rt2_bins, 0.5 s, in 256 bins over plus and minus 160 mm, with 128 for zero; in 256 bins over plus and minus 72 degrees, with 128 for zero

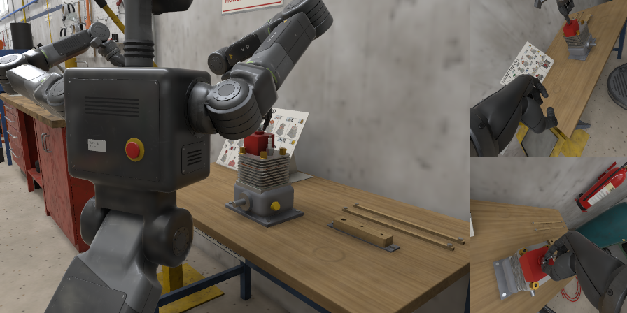R 411 -119 1029, 0 0 -100, 25 -97 0, 3, tips 15 35 123, 16 62 125, 7 44 67, -10 40 60, -21 40 54. L 413 363 1113, 0 0 -100, -50 87 1, 12, tips 17 -28 106, 17 -67 108, 6 -43 74, -10 -40 66, -21 -39 59. Base. Camera -688 -572 1233, 87 42 -24, 44 -90 -1

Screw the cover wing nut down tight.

0 129 128 127 128 128 17 255 128 128 128 127 129 128 128 129 125 127 129 126 127 128 126 128 128 128 128 128 128 222 128 128 128 128 128 128 128 128 128 128 128 128 128 128 128 128 128 128
